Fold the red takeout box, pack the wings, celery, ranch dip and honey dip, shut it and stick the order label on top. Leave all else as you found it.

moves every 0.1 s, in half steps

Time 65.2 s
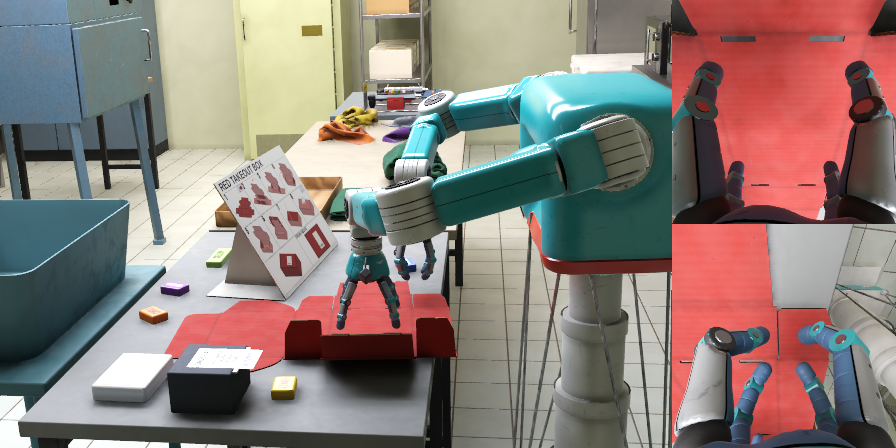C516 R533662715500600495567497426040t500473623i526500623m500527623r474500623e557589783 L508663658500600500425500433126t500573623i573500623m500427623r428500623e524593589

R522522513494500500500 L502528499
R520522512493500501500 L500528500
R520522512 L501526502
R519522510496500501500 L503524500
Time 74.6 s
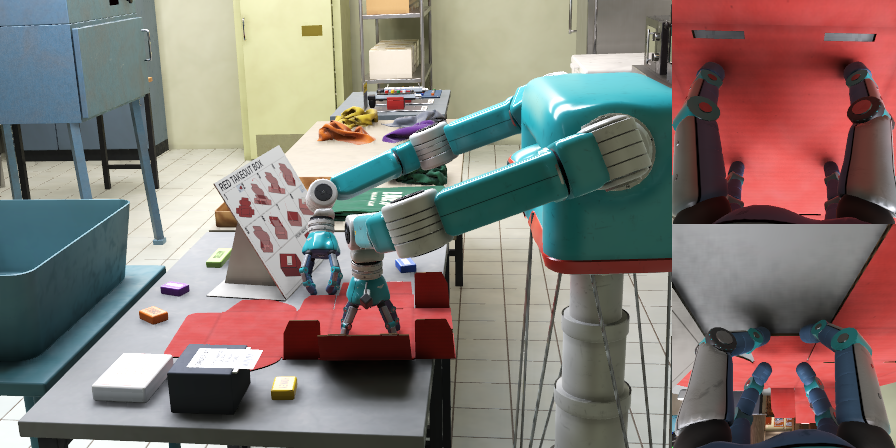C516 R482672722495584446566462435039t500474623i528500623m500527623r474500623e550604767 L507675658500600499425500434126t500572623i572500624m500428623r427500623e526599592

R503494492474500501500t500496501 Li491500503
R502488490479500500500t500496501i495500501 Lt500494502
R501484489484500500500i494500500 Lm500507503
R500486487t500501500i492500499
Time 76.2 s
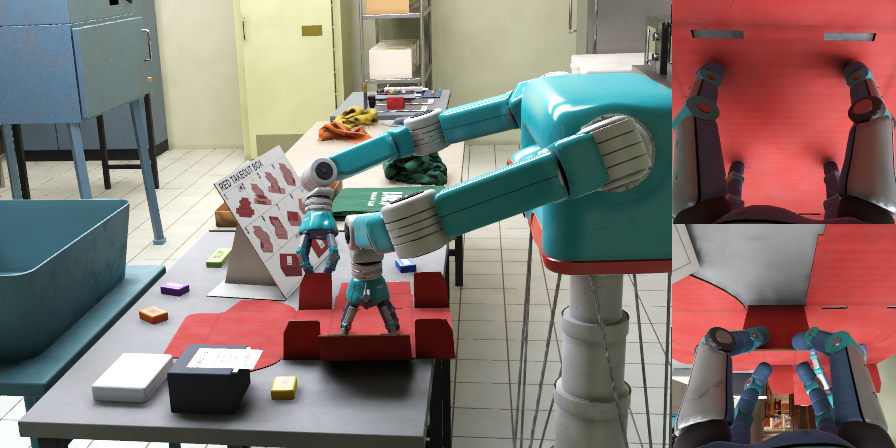C516 R481656708496588452566466433040t500473623i519500621m500527623r474500623e547595767 L507675658500600500426500433126t500572623i572500623m500428623r428500623e526599592

R494490444534502497500i502500501 Li492500503
R495502441533502498500i504500501 Li492500502m500506502
R495516441521500497500i504500501 Lr502500500
R494526444509500498500i505500501 Lt500496501
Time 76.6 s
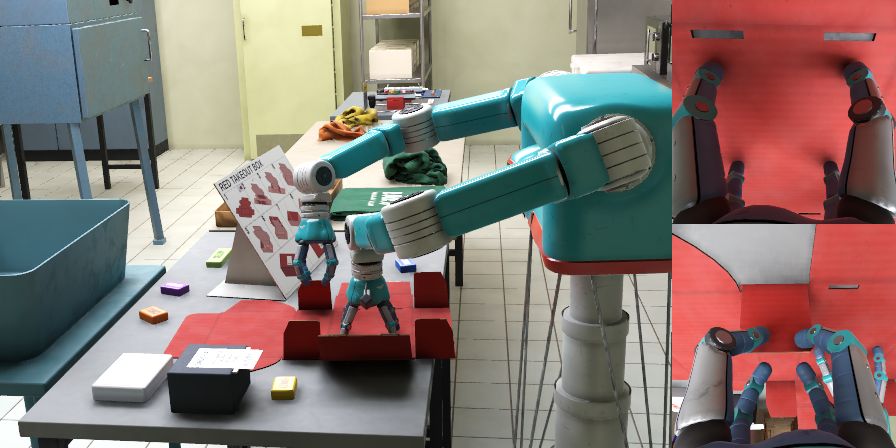C516 R480657697498595470565479427040t500473623i522500622m500527623r474500623e539591754 L507675658500600500426500433126t500572623i572500623m500428624r428500623e526599592

R496536449503500500500i504500501
R497544453i504500501e491520450 Li492500503
R497552460
R495552470i503500501 Lt500496502
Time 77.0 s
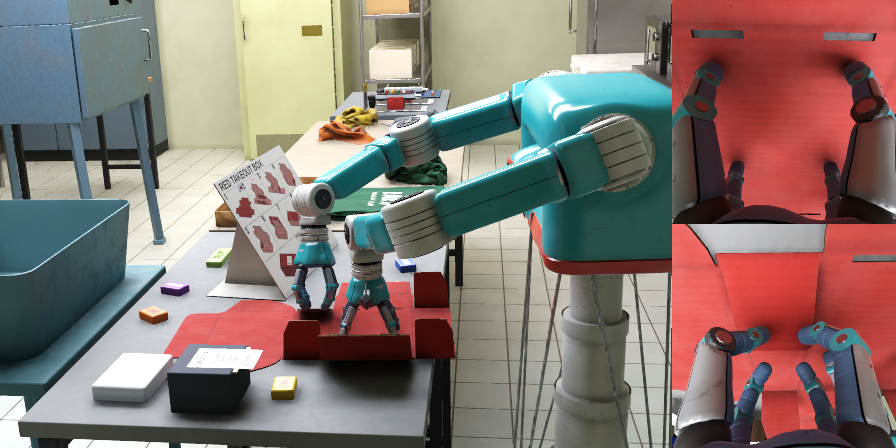C516 R480666686498596471565480427040t500473623i526500623m500527623r474500623e537595742 L507675658500600500426500433126t500573623i572500623m500428623r428500623e526599592

R497534484i501500501
R499510496 Lr502500501
hold
Lm500505502
R499500498t500498501 Li493500503
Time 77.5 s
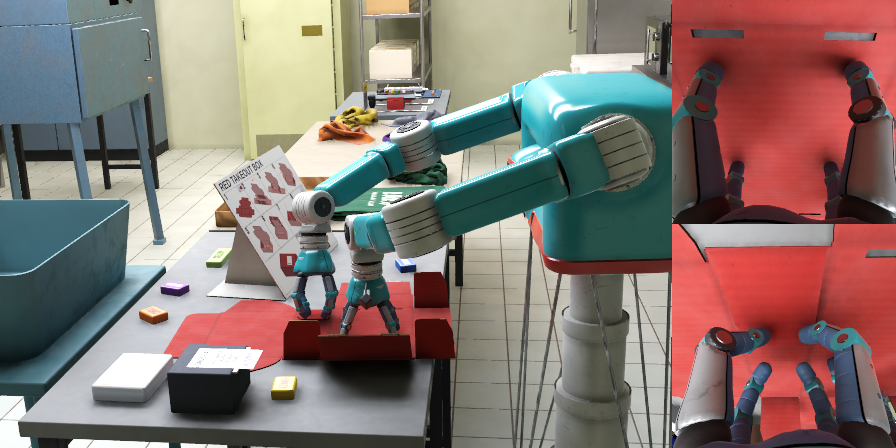C516 R479670684497596472565480427039t500474623i527500623m500527623r474500623e537597739 L507675658500600500426500433126t500573623i572500623m500428623r428500623e526599592

R500472503i500500501
R498438507
R496420511i499500500
R500422516500498500500t500501500
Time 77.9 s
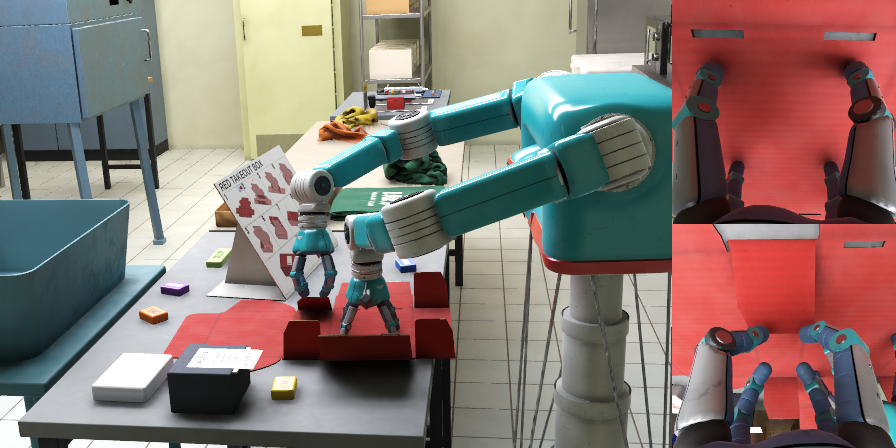C516 R479657686497596471566480427041t500473624i527500624m500527623r474500623e536592744 L507675658500600500426500433126t500573623i572500623m500428623r427500623e526599592

R512438539502498499500e504458551 Lr501500502
R524458569506498498500e516464571
R536478588510500499500e523472580
R542494596512500498500e535482584
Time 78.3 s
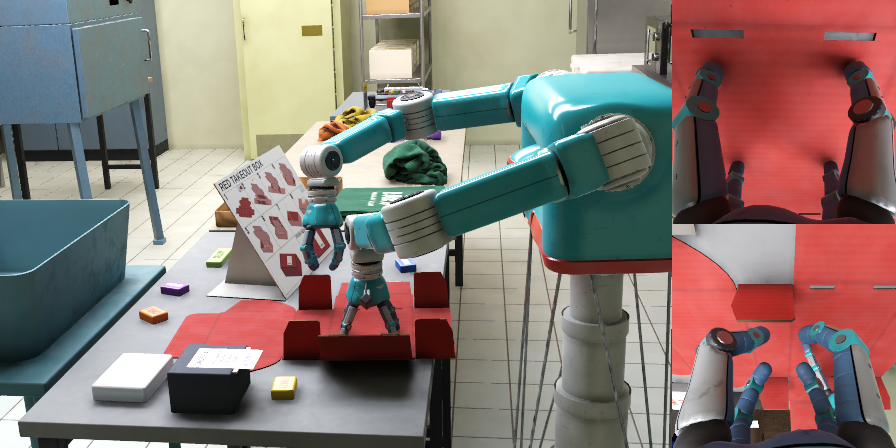C516 R486649701497597476566484427040t500474624i527500624m500527623r474500623e539584758 L507675658500600500426500433126t500573623i572500623m500428623r427500624e526599592

R545506599510500497500e538486578 Lr502500500
R545512596509500498500e542488574 Lm500504502
R548524590e548498572 Li493500503
R553538584503500500500e551506567 Lr502500500
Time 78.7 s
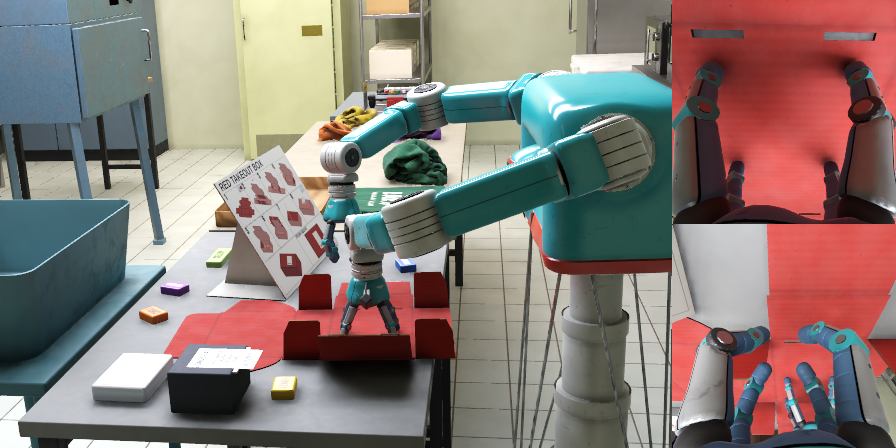C516 R497653722498598482566487426040t500474624i527500624m500527623r474500623e549582775 L507675658500600500426500433126t500573623i572500623m500428624r427500623e526599592

R556550578e553510560 Lt500497501m500504501
R555554574 Li494500502
R553554571499500498500
R549556563
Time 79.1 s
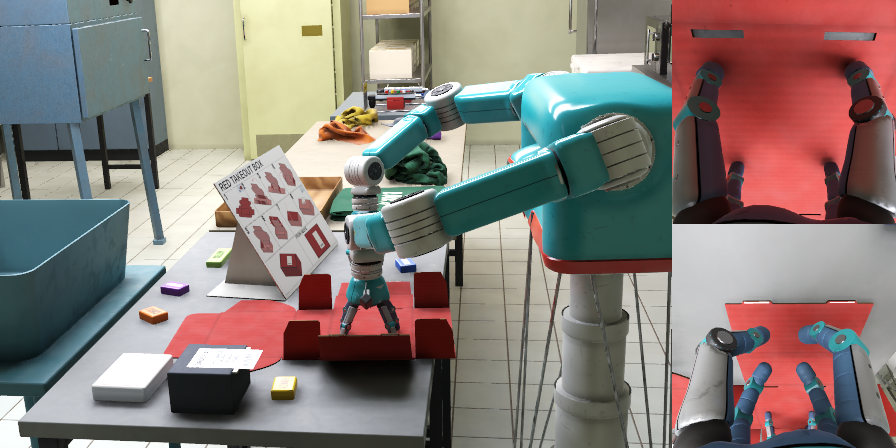C516 R509665738498598482566487426040t500474624i527500624m500527623r474500623e561584787 L507675658500600499426500433126t500573623i572500623m500428623r427500623e526599592

R531552539
R510546512
R499532493
R497518484 Lt500496502
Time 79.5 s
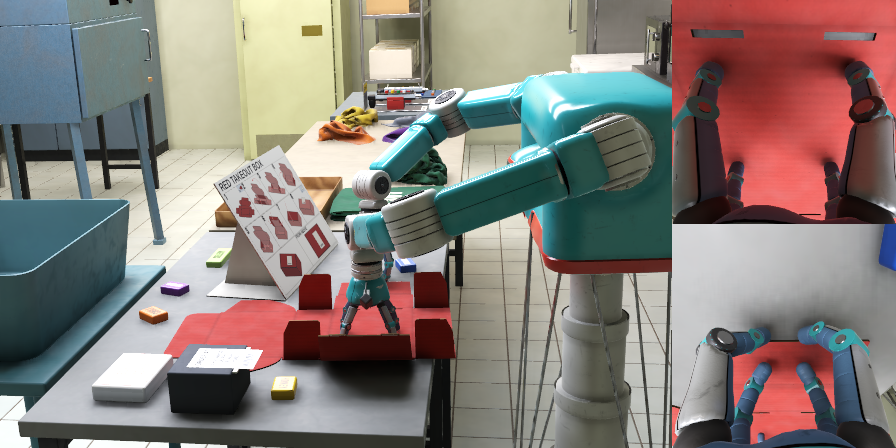C516 R512673741498598482566488426038t500475623i526500623m500527623r474500623e564589789 L507675658500600500426500433126t500573623i573500623m500428623r427500623e526599592

R497512479 Lm500504502
R499514477t500498500i501500500 Lr503500501
R502514480i501500500
Rt500497501i500500501
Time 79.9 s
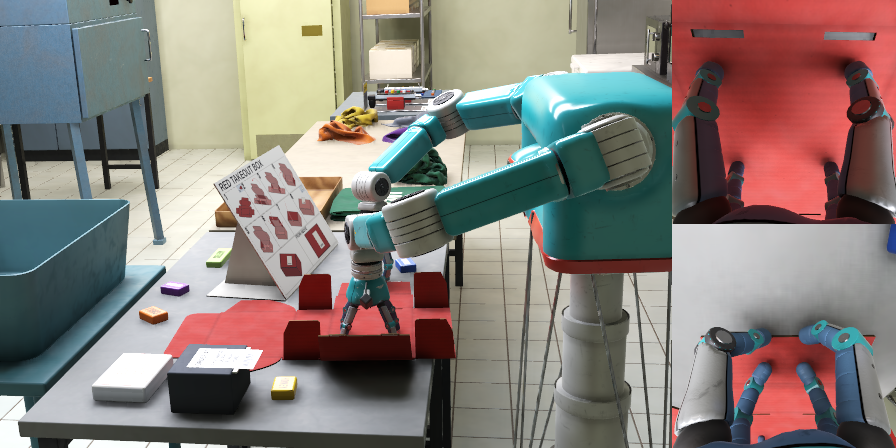C516 R511674739498599484566489425038t500475622i527500622m500527623r474500623e563589788 L507675658500600500426500433126t500573623i573500623m500428623r427500623e526599592

Rt500496501 Lt500496501
Rt500496502 Li494500502r502500502
R501512483492500499500
R504510486479500500500t500496502
R504510489463500500500t500495502i499500502 Lm500503501r503500501
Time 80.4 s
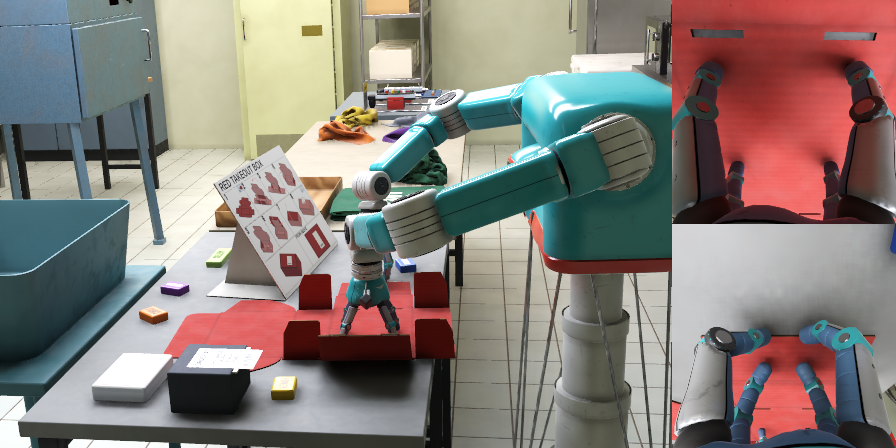C516 R511673739497597476566484427038t500475622i528500622m500527623r474500623e564589789 L507675658500600500426500433126t500573623i573500623m500428623r427500624e526599592

R502510490457500499500
R504510489459500501500i499500502
R504508489459500501500t500495502
R502504490460500500500t500494503e524530506
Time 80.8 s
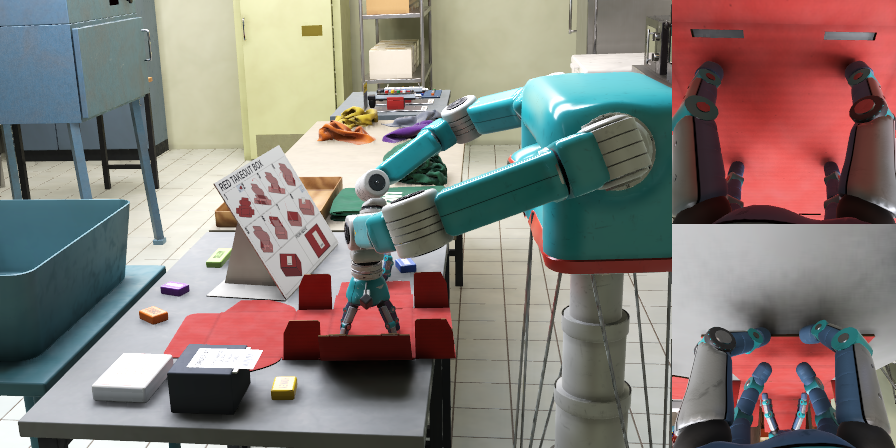C516 R511672741496587451567466434039t500474623i528500623m500527623r474500623e572593793 L507675658500600500426500433126t500573623i573500623m500428623r427500623e526599592

R502498490466500500500i498500502
R502492490474500501500i498500502
R501488489480500501500 Lm500503502
R498488488484500500500i495500500
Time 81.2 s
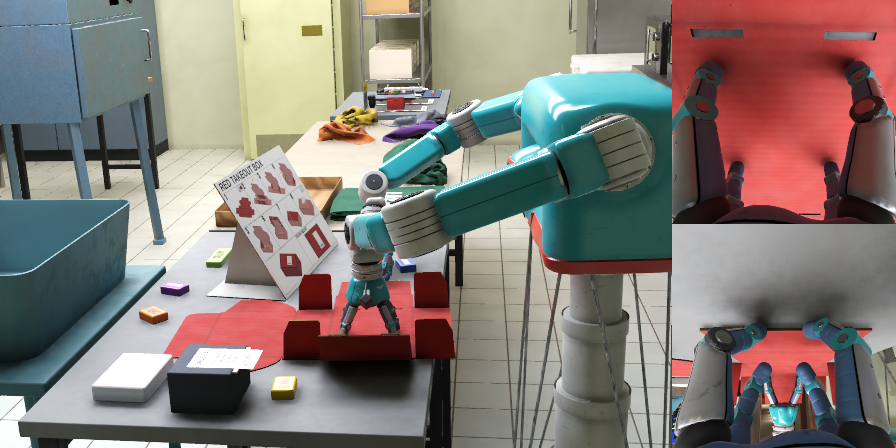C516 R512670741496579438567457440044t500470625i533500626m500527623r474500623e575596794 L507675658500600500425500433126t500573623i573500623m500427623r427500623e526599592

R498490488t500500499i492500499 Lt500495502
Rt500501499i490500498 Lr503500501
Rt500502499i489500497
Rt500503499i488500496 Lr503500501
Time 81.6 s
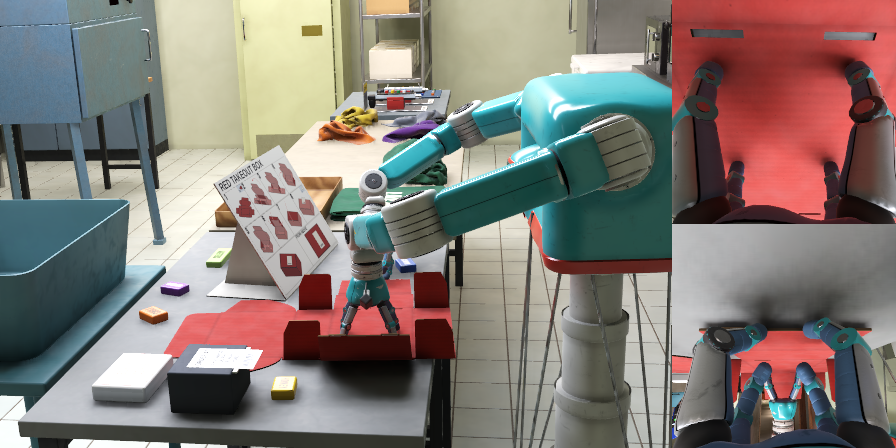C516 R512670741496578437568456441043t500470624i532500626m500527623r474500623e576597794 L507675658500600500425500433126t500573623i573500623m500427624r427500623e526599592

R497494487494502500500t500503499i487500496 Lt500494502m500503501
R497476484492502499500t500503499i486500495
R497458479489500499500t500503499
R495452470t500503499i485500495
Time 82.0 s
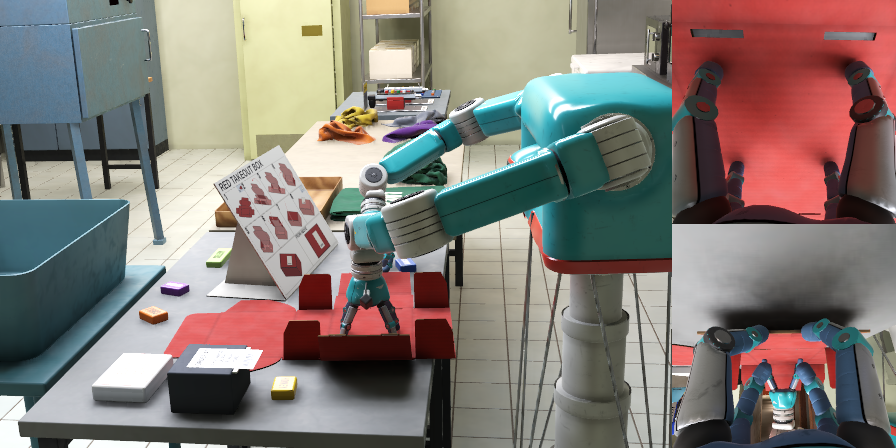C516 R512664740496575434567453442041t500472623i529500623m500527623r474500623e577595795 L507675658500600500426500433126t500573623i573500623m500427623r427500623e526599592

R494452465498500501500t500503499 Lt500494503
R494454463503500500500i497500500 Lm500503501
R496456461507500499500i506500502e483468499 Lt500493503
R496458461509500498500t500502500i508500503e478466495
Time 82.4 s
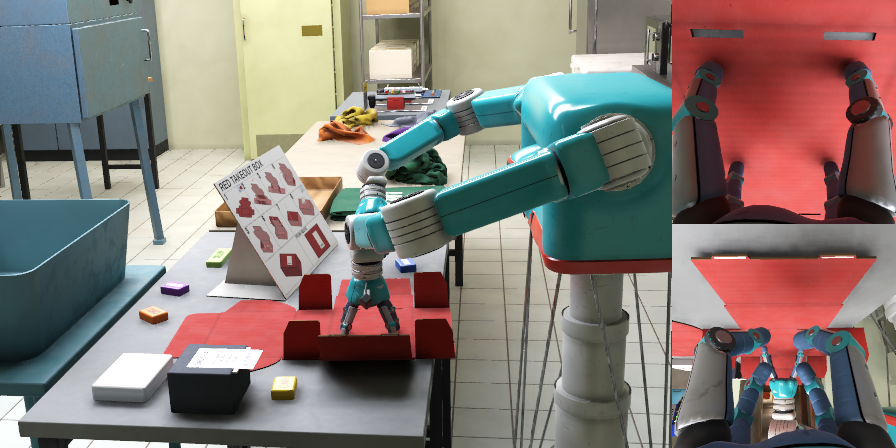C516 R511654732495578438567456440038t500475622i522500622m500527623r474500623e575590796 L507675658500600500426500433126t500573624i573500623m500427623r427500623e526599592

R494456463512500498500t500500501 Lt500494502
R495456457513500500500t500499501
R496456449514498498500 Lm500503501
R495460441513498500500t500499500i501500500
